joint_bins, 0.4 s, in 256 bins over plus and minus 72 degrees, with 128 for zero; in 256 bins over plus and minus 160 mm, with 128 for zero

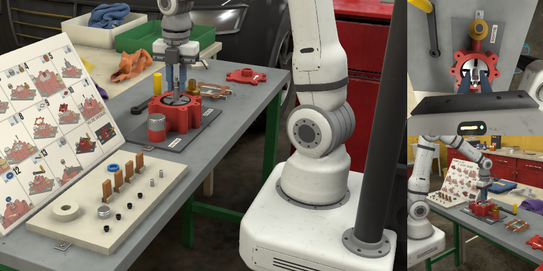R joints 17 8 118 0 54 63, 460 -120 91, 0 0 -100, -99 -17 0, 21. Torso joints 441. Camera -94 989 558, 35 -83 -44, -92 -40 1

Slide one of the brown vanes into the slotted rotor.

122 120 123 128 142 137 48 128
